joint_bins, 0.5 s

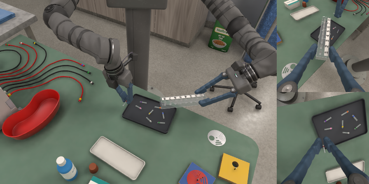R joints 76 13 -75 69 -132 105 -131, 610 11 920, -2 21 -98, 47 86 18, 5. L joints 45 43 -22 73 -115 108 -101, 622 293 973, 17 -78 -60, -98 -21 0, 33. Camera 1121 103 1577, -64 -6 -77, -9 100 0

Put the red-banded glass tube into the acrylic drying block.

84 144 206 149 153 97 197 12 128 125 128 133 126 125 135 47
